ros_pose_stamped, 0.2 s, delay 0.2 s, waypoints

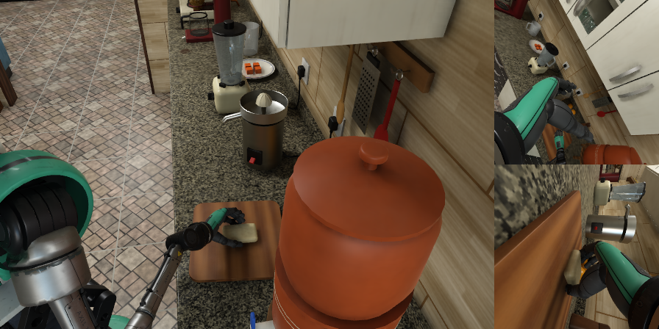R 436 -288 26, 54 -55 -64, 75 66 6, 58, tips 14 12 125, 21 85 125, 4 86 126, -12 78 122, -27 80 109. L 406 120 668, 19 -96 -19, -93 -24 28, 96, tips 15 12 123, 21 -106 124, 4 -106 125, -13 -107 122, -28 -104 102. Camera -108 -713 881, 62 44 -65, 58 -82 -1
right_pose: {position: {x: 0.4360, y: -0.2884, z: 0.0261}, orientation: {x: 0.386, y: 0.818, z: -0.149, w: 0.399}}
right_gripper: {position: 0.0582}
right_thumb: {thumb_x: 0.0139, thumb_y: 0.0121, thumb_z: 0.1246}
right_index: {index_x: 0.0206, index_y: 0.0847, index_z: 0.1255}
right_middle: {middle_x: 0.0035, middle_y: 0.0859, middle_z: 0.1256}
right_ring: {ring_x: -0.0122, ring_y: 0.0782, ring_z: 0.1218}
right_little: {little_x: -0.0274, little_y: 0.0803, little_z: 0.1091}
left_pose: {position: {x: 0.4058, y: 0.1201, z: 0.6677}, orientation: {x: 0.659, y: -0.399, z: 0.431, w: 0.470}}
left_gripper: {position: 0.0960}
left_thumb: {thumb_x: 0.0151, thumb_y: 0.0120, thumb_z: 0.1231}
left_index: {index_x: 0.0211, index_y: -0.1056, index_z: 0.1242}
left_middle: {middle_x: 0.0040, middle_y: -0.1062, middle_z: 0.1253}
left_ring: {ring_x: -0.0126, ring_y: -0.1069, ring_z: 0.1215}
left_little: {little_x: -0.0281, little_y: -0.1044, little_z: 0.1022}

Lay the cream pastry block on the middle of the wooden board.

right_pose: {position: {x: 0.4368, y: -0.2889, z: 0.0266}, orientation: {x: 0.383, y: 0.820, z: -0.146, w: 0.399}}
right_gripper: {position: 0.0436}
right_thumb: {thumb_x: 0.0150, thumb_y: 0.0323, thumb_z: 0.1217}
right_index: {index_x: 0.0202, index_y: 0.0721, index_z: 0.1247}
right_middle: {middle_x: 0.0040, middle_y: 0.0779, middle_z: 0.1250}
right_ring: {ring_x: -0.0122, ring_y: 0.0781, ring_z: 0.1217}
right_little: {little_x: -0.0273, little_y: 0.0810, little_z: 0.1092}
left_pose: {position: {x: 0.4064, y: 0.1189, z: 0.6672}, orientation: {x: 0.660, y: -0.398, z: 0.431, w: 0.470}}
